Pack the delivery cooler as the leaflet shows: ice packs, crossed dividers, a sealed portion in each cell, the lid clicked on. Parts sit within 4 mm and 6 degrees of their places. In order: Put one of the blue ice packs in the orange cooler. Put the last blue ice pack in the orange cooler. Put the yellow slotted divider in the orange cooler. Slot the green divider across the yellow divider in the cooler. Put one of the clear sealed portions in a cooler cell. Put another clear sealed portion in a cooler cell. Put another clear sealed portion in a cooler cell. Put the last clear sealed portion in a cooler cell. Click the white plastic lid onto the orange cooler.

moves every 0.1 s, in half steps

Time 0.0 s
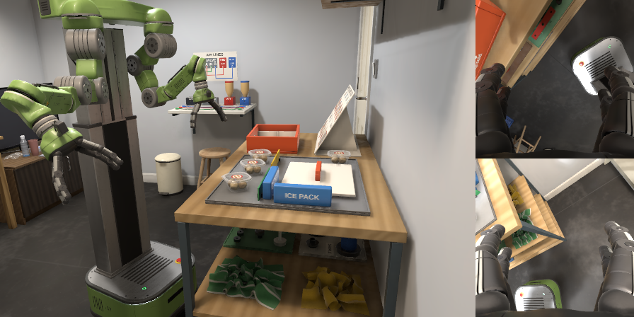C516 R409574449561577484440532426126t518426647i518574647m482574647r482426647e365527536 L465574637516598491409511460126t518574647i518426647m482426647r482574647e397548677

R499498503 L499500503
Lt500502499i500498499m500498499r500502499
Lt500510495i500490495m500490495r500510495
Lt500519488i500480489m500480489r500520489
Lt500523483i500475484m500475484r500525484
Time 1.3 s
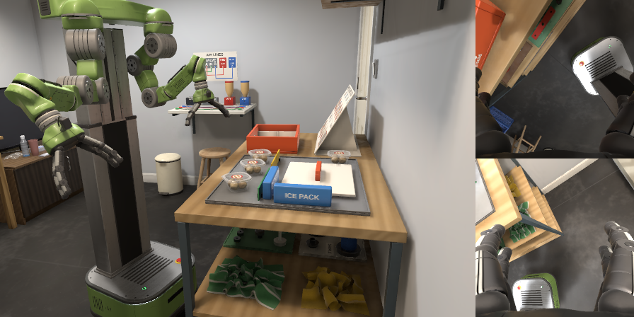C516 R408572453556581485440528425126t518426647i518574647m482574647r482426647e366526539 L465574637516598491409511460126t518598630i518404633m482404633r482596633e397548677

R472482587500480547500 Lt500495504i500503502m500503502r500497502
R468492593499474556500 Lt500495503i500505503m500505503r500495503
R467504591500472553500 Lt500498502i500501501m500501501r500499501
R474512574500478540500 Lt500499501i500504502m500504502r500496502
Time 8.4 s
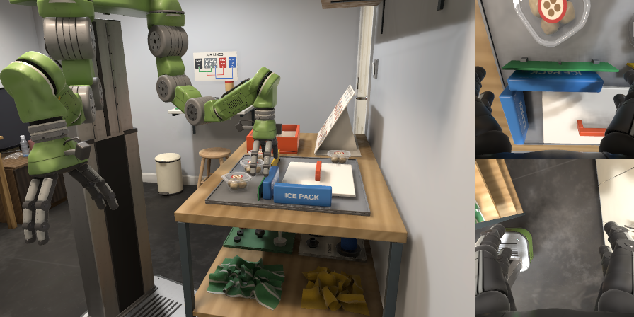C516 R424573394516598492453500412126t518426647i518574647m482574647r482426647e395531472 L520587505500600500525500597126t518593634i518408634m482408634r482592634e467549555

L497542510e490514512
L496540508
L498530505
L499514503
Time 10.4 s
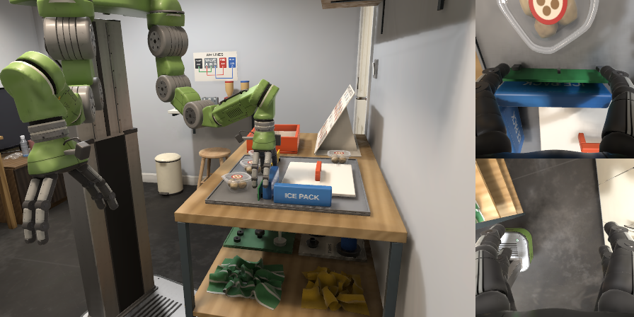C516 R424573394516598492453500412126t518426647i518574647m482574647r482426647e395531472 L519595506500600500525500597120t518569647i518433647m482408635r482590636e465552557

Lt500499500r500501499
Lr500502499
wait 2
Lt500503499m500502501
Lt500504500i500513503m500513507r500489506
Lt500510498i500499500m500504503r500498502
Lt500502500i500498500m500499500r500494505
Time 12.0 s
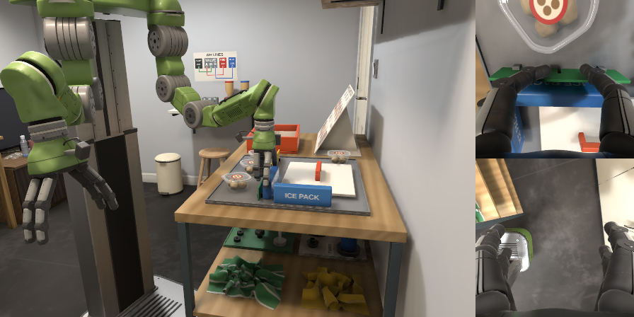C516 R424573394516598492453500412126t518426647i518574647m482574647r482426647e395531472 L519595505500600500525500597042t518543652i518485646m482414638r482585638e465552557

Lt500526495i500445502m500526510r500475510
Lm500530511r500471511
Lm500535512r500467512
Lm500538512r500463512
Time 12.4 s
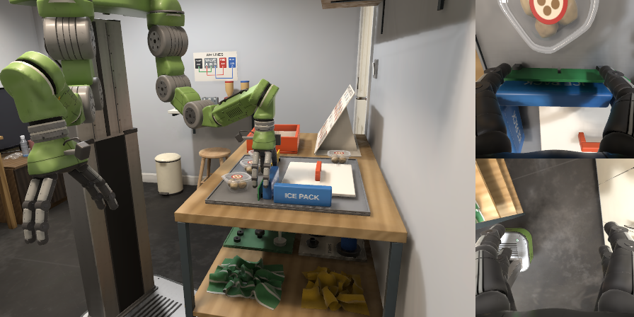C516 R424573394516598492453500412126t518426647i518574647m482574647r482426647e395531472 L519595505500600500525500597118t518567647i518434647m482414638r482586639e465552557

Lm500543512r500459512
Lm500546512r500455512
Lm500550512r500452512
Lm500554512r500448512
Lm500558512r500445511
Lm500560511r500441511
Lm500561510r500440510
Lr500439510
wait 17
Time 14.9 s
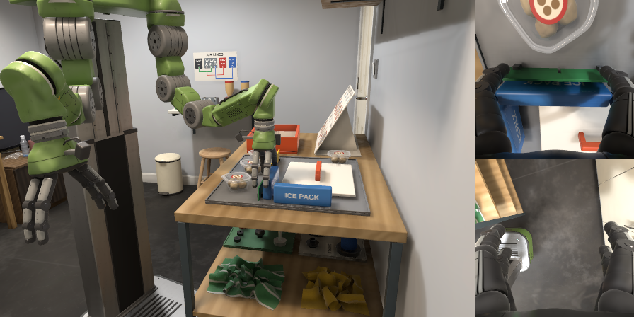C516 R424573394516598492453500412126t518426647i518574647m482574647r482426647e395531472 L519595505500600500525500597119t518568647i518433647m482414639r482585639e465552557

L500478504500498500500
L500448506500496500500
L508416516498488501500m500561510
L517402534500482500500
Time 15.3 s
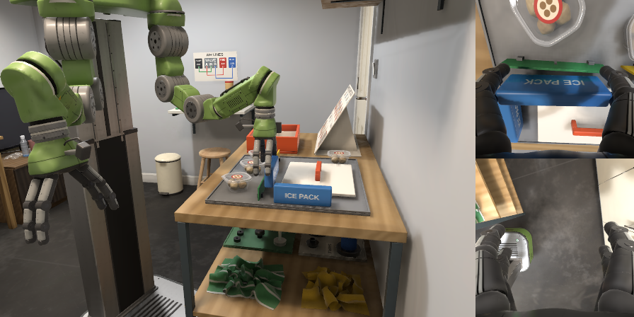C516 R424573394515598492453500412126t518426647i518574647m482574647r482426647e395531472 L520586507500600500521500598119t518568647i518433647m482414639r482585639e466547557

L531416567500478500500
L543444595500476500500
L551470611500472500500
L553484615500470500500
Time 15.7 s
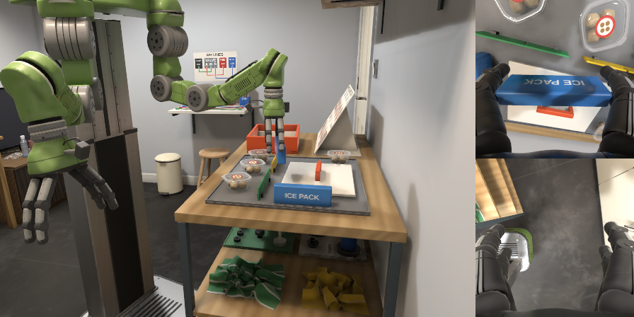C516 R424573394516598492453500412126t518426647i518574647m482574647r482426647e395531472 L529573527500600500501500600119t518568647i518433647m482414639r482585639e468538564

L552490617500470500500
L548490619500468500500
L544490620502466499500
L542492619502466499500
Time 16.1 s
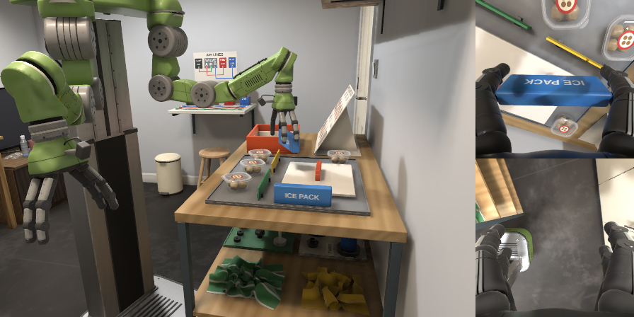C516 R424573394516598492453500412126t518426647i518574647m482574647r482426647e395531472 L538572548499600499480501598119t518568647i518433647m482414639r482585639e470536573

L538494620502466499500
L534494622502466499500
L530494623502464499500
L526494623501464497500
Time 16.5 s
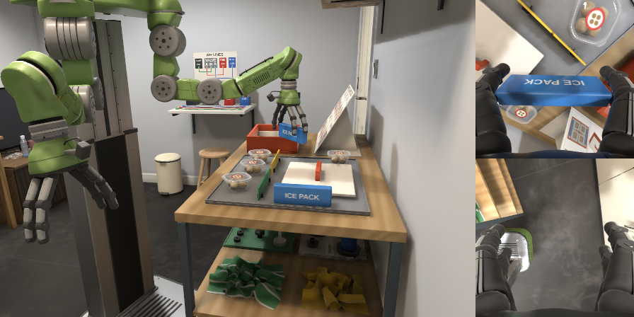C516 R424573394516598492453500412126t518426647i518574647m482574647r482426647e395531472 L547571577499600499453500588119t518568647i518433647m482414639r482585639e474534581

L522496624501464497500
L518496623502464499500
L514496625502464499500
L510498626502464499500
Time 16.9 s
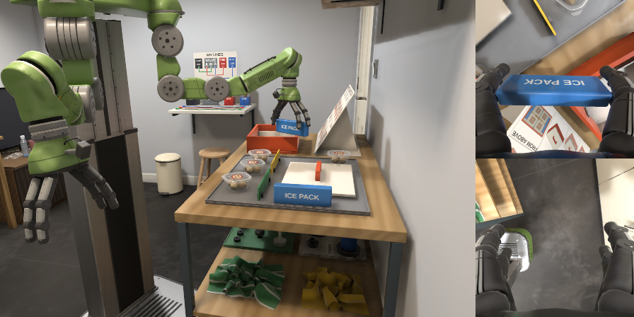C516 R424573394516598492453500412126t518426647i518574647m482574647r482426647e395531472 L550571599499600499435500576119t518568647i518433647m482414639r482585639e478533590

L506498626504464499500
L501498625504466499500
L499498626501466497500
L497500625501466497500
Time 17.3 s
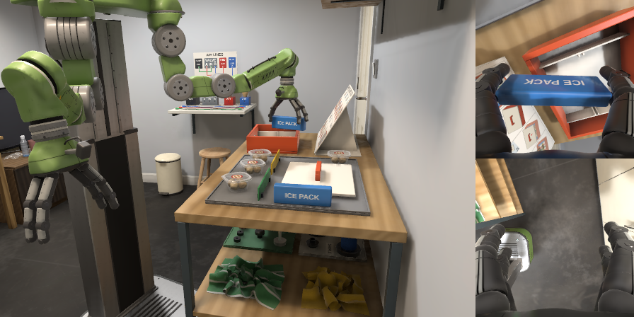C516 R424573394516598492453500412126t518426647i518574647m482574647r482426647e395531472 L551572626499600499418500557119t518568647i518433647m482414639r482585639e482531601

L492502624502468499500
L489502626504470499500
L489502626503472497500
L486504624503474497500
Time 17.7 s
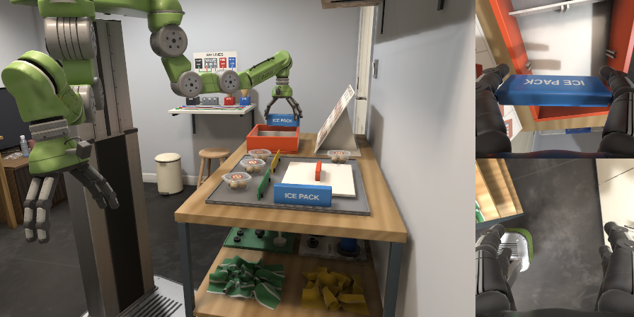C516 R424573394516598491453500412126t518426647i518574647m482574647r482426647e395531472 L550573655499600499406500535119t518568647i518433647m482414639r482585639e486528614

L486504618504476499500
L486506612502478499500
L489504591502484499500
L490500565503490497500
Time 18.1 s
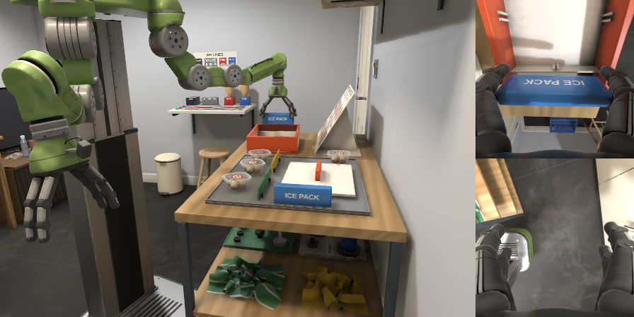C516 R424573395516598491453500412126t518426647i518574647m482574647r482426647e395531471 L547575677499600498402499521119t518568647i518433647m482414639r482585639e489523628

L495496532
L497496510504498499500
hold
hold
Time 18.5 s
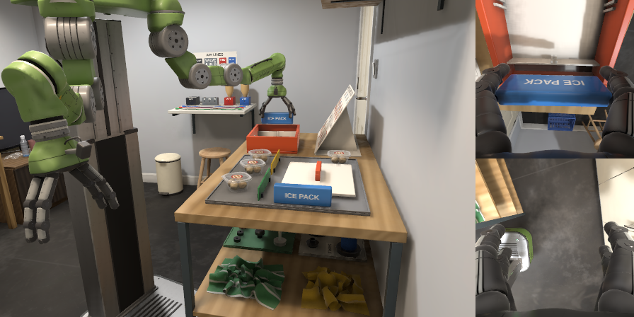C516 R424573394516598491453500412126t518426647i518574647m482574647r482426647e395531471 L547575680499600500402499520119t518568647i518433647m482414639r482585639e489522630

L499496498
Le497488497
Re500502500 Le499484498
hold
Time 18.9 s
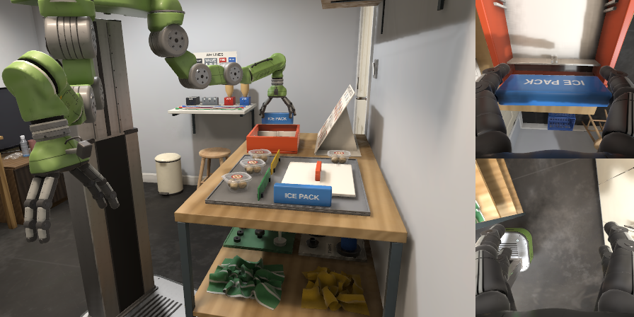C516 R424573395515598491453500412126t518426647i518574647m482574647r482426647e395531471 L547576680499600500402499520119t518568647i518433647m482414639r482585639e489521630

L497504499
L497522499502500499500
L497536499
L497548499
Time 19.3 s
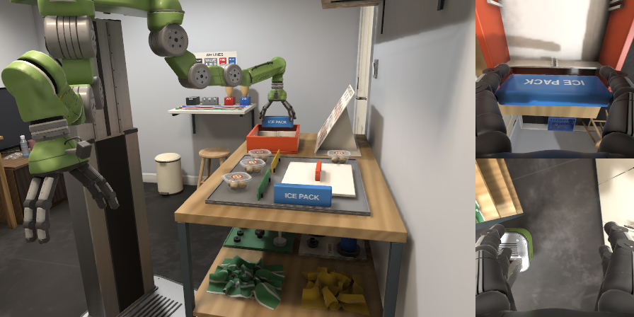C516 R424573394515598491453500412126t518426647i518574647m482574647r482426647e395531471 L547581680499600500402499520119t518568647i518433647m482414639r482585639e489523629

L497554499
L497554499
L497542499
L496530500
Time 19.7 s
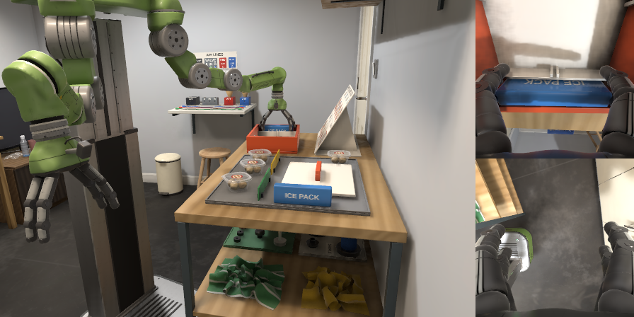C516 R424573395515598491453500412126t518426647i518574647m482574647r482426647e395531471 L547591680499600500402499520119t518568647i518433647m482414639r482585639e489527629

L497516499
hold
L497500499
hold
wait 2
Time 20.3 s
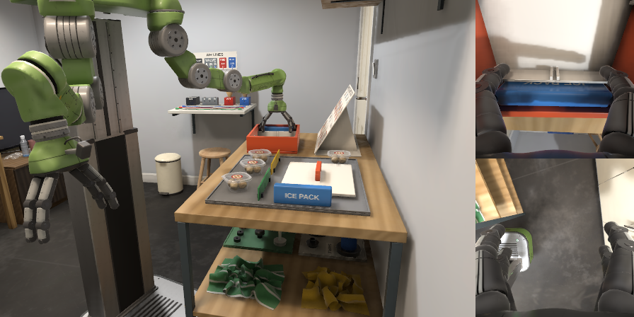C516 R424573394516598491453500412126t518426647i518574647m482574647r482426647e395531471 L547594680500600501402500520119t518568647i518433647m482414639r482585639e488528629

hold
Lm500550512r500451511
Lm500493496r500507496
Lm500490494r500510494
Lm500489493r500512492
Lr500509494
Lm500499500r500502500
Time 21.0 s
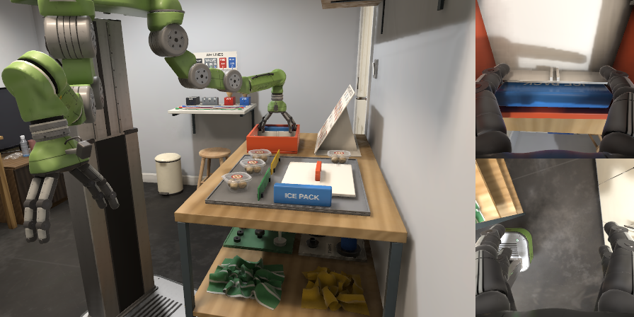C516 R424573395515598491453500412126t518426647i518574647m482574647r482426647e395531471 L547594680500600501402500520119t518568647i518433647m482408635r482592636e488528629

Lm500501502r500498503
Lm500503503r500496504
Lm500505504r500494504
Lm500504503r500497502
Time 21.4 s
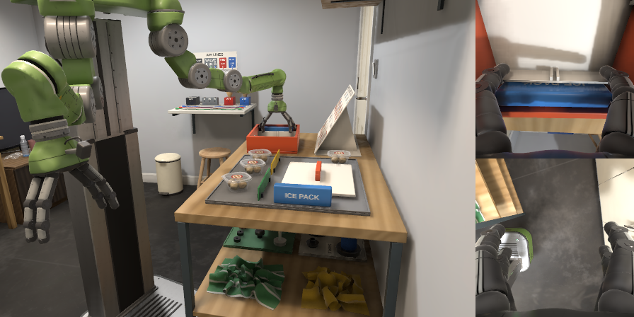C516 R424573394515598491453500412126t518426647i518574647m482574647r482426647e395531471 L547594680500600501402500520119t518568647i518433647m482410638r482589639e488528629

Lm500502501r500498500
Lr500500499
Lm500501499r500502498
Lm500500499r500501498
Lm500500499r500501499
L495496498r500500501
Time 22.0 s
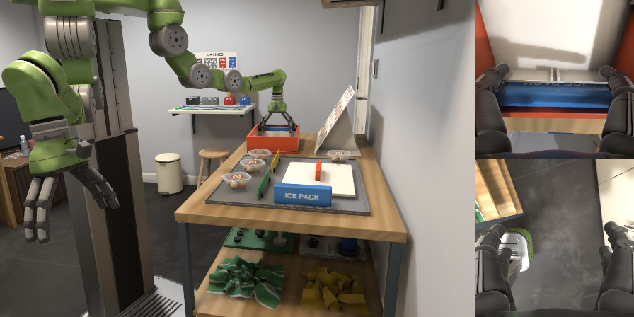C516 R424573394515598491453500412126t518426647i518574647m482574647r482426647e395531471 L547594680500600501402500520119t518567647i518433647m482410637r482590637e488528629

Lr500500501
Lm500500501
hold
hold
L497476492t500517493i500482493m500506503r500495502
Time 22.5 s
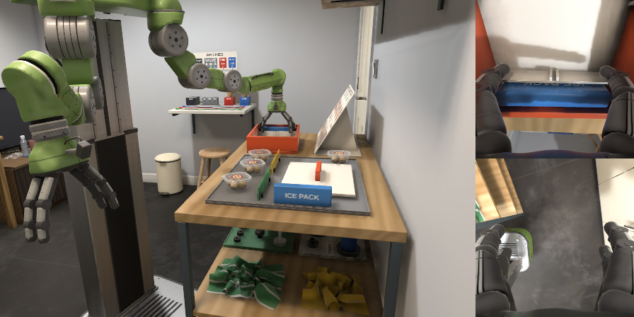C516 R424573394515598491453500412126t518426647i518574647m482574647r482426647e395531471 L547594679500600501402500520119t518568647i518433647m482409637r482590638e488528629

L497454480t500523489i500477489m500500498r500500498
L497444446t500522488i500478488m500497496r500504496
L495452410496502501500
L496466384494502502500i500494496r500504497
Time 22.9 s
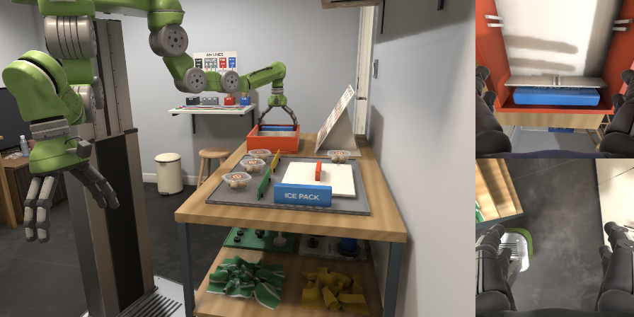C516 R424573395515598491453500412126t518426647i518574647m482574647r482426647e395531471 L547584669500600501402500520126t518591635i518410636m482409635r482591635e485529622

L496480374494500502500
L495490370492500503500
L494492368492500503500
L495492370492502501500
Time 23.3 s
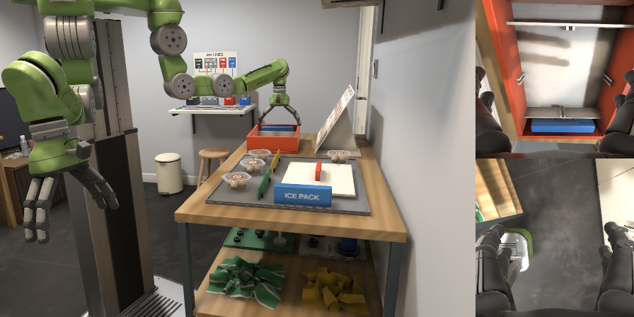C516 R424573394515598491453500412126t518426647i518574647m482574647r482426647e395531472 L546581642499600498402500520126t518593634i518407634m482408635r482593634e479531608

L495494370490502502500
L496494367491502503500
L496494367491500503500e482500451
L495494370491500503500
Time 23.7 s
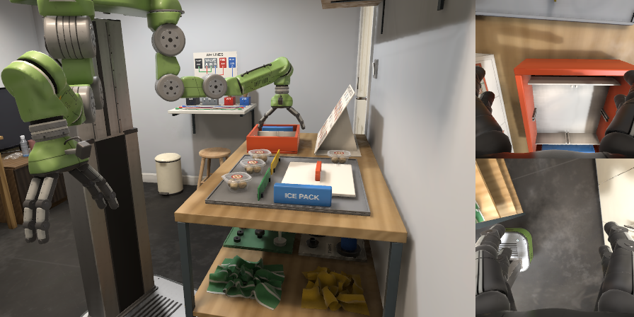C516 R424573394515598491453500412126t518426647i518574647m482574647r482426647e395531472 L545580615499600493402500521126t518593634i518407634m482408635r482593634e474531597

L497496369491500503500
L496496367490502502500
L497496369490502502500e493502462
L495496370490502502500e497506463
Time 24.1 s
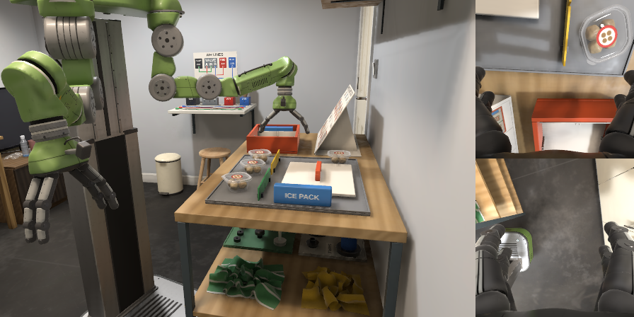C516 R424573394515598491453500412126t518426647i518574647m482574647r482426647e395531471 L545579588497599488402500522126t518593634i518407634m482408635r482593634e471531588

L495498370e501502463
L497498369492500503500e503496463
L497500369491500503500e510496462
L497500369490502502500e512498464
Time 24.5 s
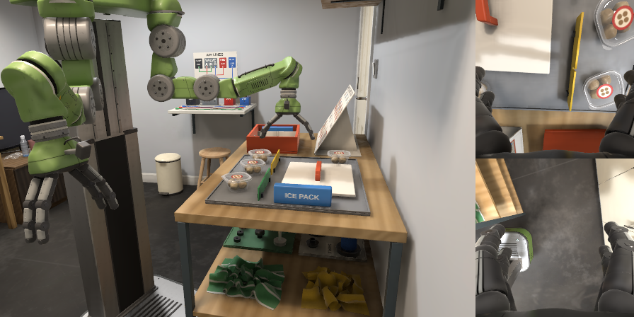C516 R424573394515598491453500412126t518426647i518574647m482574647r482426647e395531471 L544579561496599484403499522126t518593634i518407634m482408635r482593634e472531580

L494500368490502502500e513498461
L495500370490500502500e516498458
Re501500497 L495502372492500501500e519498454
L497502369492502501500
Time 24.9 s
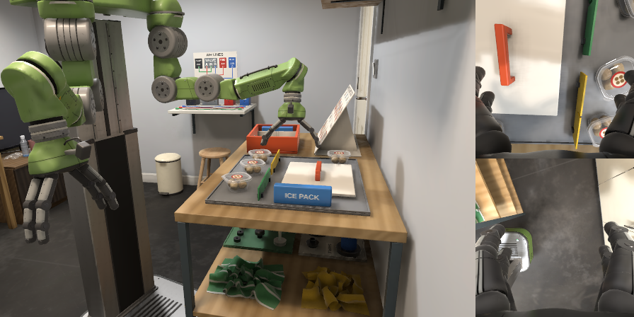C516 R424573394516598491453500412126t518426647i518574647m482574647r482426647e395532471 L543579537494598479403499523126t518593634i518407634m482408635r482593634e475530571

L497502369491502499500
L497502369491500499500
L495504372492500501500
L495504372494500500500
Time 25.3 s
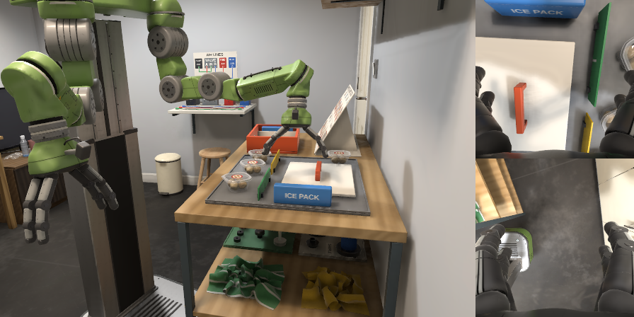C516 R424573394516598491453500412126t518426647i518574647m482574647r482426647e395532471 L543580506493596475403499524126t518593634i518407634m482408635r482593634e480528560

L495506372493500498500
L497506375493500498500
L497504386493500498500
L497502410
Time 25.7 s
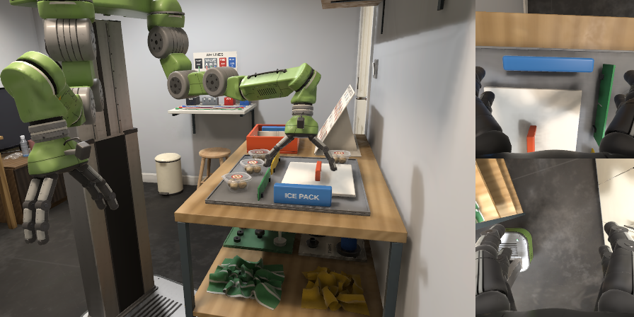C516 R424573394516598491453500412126t518426647i518574647m482574647r482426647e395532472 L542582480492596472403499524126t518593634i518407634m482408635r482593634e486523545

L498500437496500500500
L499498468
hold
hold
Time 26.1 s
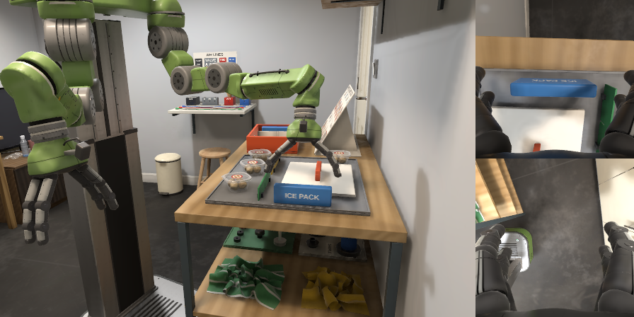C516 R424573394516598492453500412126t518426647i518574647m482574647r482426647e395532472 L542582471492595471403499524126t518593634i518407634m482408635r482593634e488520540

hold
hold
hold
L501500504
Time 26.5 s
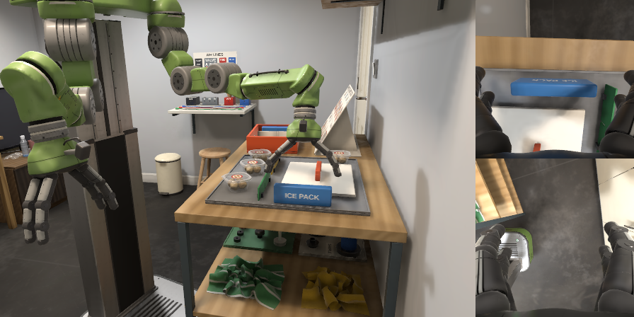C516 R424573394516598492453500412126t518426647i518574647m482574647r482426647e395532471 L542582471492595470403500524126t518593634i518407634m482408635r482593634e488520540

hold
hold
hold
L497512503
L497526503
